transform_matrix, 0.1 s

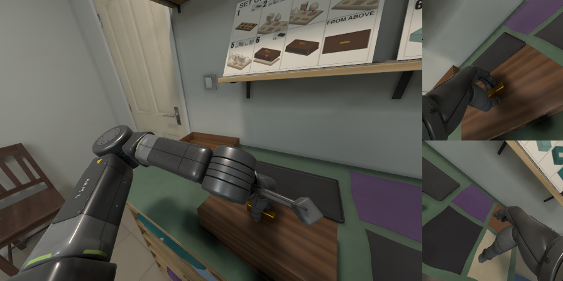R 440 -320 284, 0 0 -100, 100 0 0, 96, tips 15 -12 123, 21 106 124, 4 106 125, -13 107 122, -28 104 102. L 422 112 100, 5 1 -100, -99 11 -5, 24, tips 15 -27 124, 24 -66 125, 5 -66 126, -10 -42 57, -22 -41 52. Base. Head 34 17. Camera 161 52 430, 72 54 -43, 56 -82 -10
right matrix: 0.000 1.000 -0.001 0.440 1.000 0.000 0.001 -0.320 0.001 -0.001 -1.000 0.284; gripper: 0.096; thumb: 0.015 -0.012 0.123; index: 0.021 0.106 0.124; middle: 0.004 0.106 0.125; ring: -0.013 0.107 0.122; little: -0.028 0.104 0.102
left matrix: -0.107 -0.993 0.047 0.422 -0.994 0.108 0.007 0.112 -0.012 -0.046 -0.999 0.100; gripper: 0.024; thumb: 0.015 -0.027 0.124; index: 0.024 -0.066 0.125; middle: 0.005 -0.066 0.126; ring: -0.010 -0.042 0.057; little: -0.022 -0.041 0.052
base: 0.000 0.000 0.000
head: 0.602 0.300

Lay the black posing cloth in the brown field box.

left matrix: -0.107 -0.993 0.048 0.423 -0.994 0.107 0.007 0.111 -0.012 -0.047 -0.999 0.100; gripper: 0.042; thumb: 0.015 -0.018 0.124; index: 0.024 -0.075 0.125; middle: 0.006 -0.075 0.125; ring: -0.010 -0.041 0.062; little: -0.021 -0.039 0.056
